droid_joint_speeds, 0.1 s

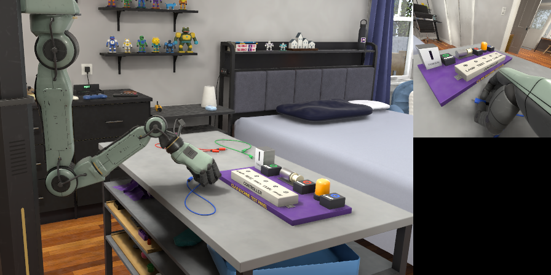R joints 36 -6 132 -12 -82 54, 451 -281 13, 46 5 -89, 11 -99 0, 0, tips 23 41 128, 25 66 130, 8 53 83, -13 49 74. Torso joints 534. Base. Camera -614 -1278 536, 70 67 -24, 69 -72 2

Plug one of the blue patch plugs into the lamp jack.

[0.00, 0.00, 0.00, 0.00, 0.00, 0.00, 1.00, 0.001, 0.025, -0.008, 0.004, -0.013, -0.007, 0.010, 0.000, -0.015, 0.000, 0.012, -0.018, 0.000, 0.000, 0.000, 0.00]
